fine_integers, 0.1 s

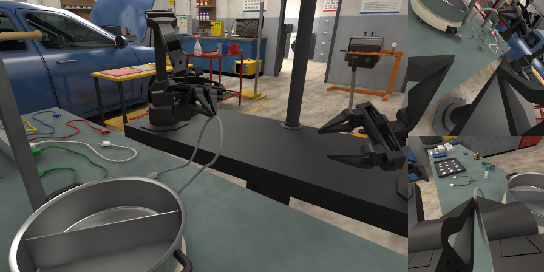R 382 -8 236, 47 80 -37, 88 -43 20, 5. L 286 215 188, 41 -86 -31, -77 -51 38, 66. Camera 818 285 419, -74 -53 -41, -58 81 -1
38163,-796,23637,-18483,-13381,-14228,481,28585,21498,18831,19117,-7144,10694,6600

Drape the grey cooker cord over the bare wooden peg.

38673,-2702,26653,-17628,-13936,-14662,47,28591,21494,18837,19097,-7137,10719,6600
